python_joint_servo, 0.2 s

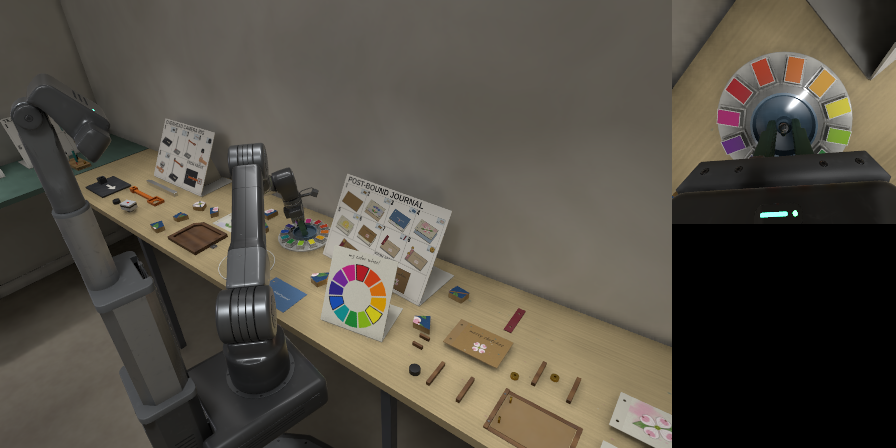R joints -57 70 49 -13 61 93, 525 521 32, 17 -10 -98, -50 -87 0, 22. Torso joints 460. Base. Camera -181 -726 928, 48 70 -53, 80 -60 -7
arm.servo_j([-0.996, 1.219, 0.851, -0.227, 1.071, 1.630])
arm.gripper.move(0.022)
torso.move(0.460)
base.move(0.000, 0.000, 0.000)

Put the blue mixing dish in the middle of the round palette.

arm.servo_j([-0.996, 1.218, 0.852, -0.225, 1.070, 1.628])
arm.gripper.move(0.000)
